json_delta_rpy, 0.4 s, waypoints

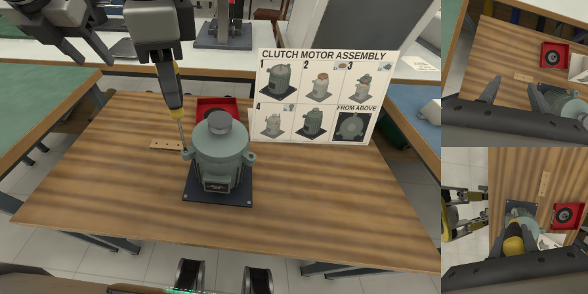R 353 112 326, 0 1 -100, 94 34 0, 29. L 468 320 318, 40 2 -91, 3 -100 0, 56. Base. Head 6 51. Camera 115 8 489, 63 7 -78, 11 -99 0

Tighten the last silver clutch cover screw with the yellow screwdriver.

{"right": {"position": {"x": -1.1, "y": 0.0, "z": -3.0}, "rotation": {"roll": -0.5, "pitch": -0.2, "yaw": -53.2}, "grip": 0.00}, "left": {"position": {"x": 0.4, "y": 0.1, "z": 0.0}}, "base": {"forward": -0.1, "left": 0.0, "turn_left": 0.0}}
